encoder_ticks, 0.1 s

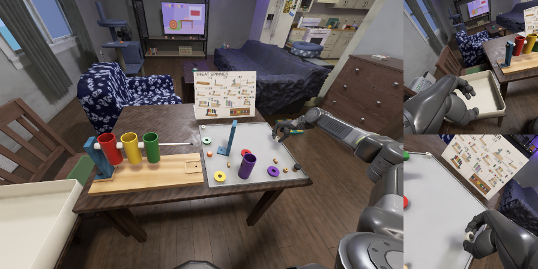R joints 68 76 -75 55 111 -46 -29, 493 -639 57, -3 6 -100, 100 -2 -3, 17, tips 16 30 124, 23 61 125, 6 63 125, -10 41 57, -21 41 52. L joints -8 63 63 102 92 -104 5, 312 523 276, 0 -35 -94, -100 -1 0, 26, tips 15 -26 124, 24 -67 126, 6 -67 126, -10 -41 66, -21 -39 60. Torso joints 234. Base. Head -21 37. Camera 120 -33 579, 69 -29 -67, -36 -93 3
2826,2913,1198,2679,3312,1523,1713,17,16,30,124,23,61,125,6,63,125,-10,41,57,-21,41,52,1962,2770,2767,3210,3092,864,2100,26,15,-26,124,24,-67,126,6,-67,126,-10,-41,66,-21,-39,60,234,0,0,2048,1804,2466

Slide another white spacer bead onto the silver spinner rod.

2878,2943,1201,2786,3252,1448,1909,2,15,39,122,23,58,124,6,58,123,-11,42,57,-21,42,51,1962,2770,2766,3210,3092,865,2100,26,15,-27,125,24,-67,126,6,-68,126,-10,-41,66,-21,-39,60,234,0,0,2048,1805,2466
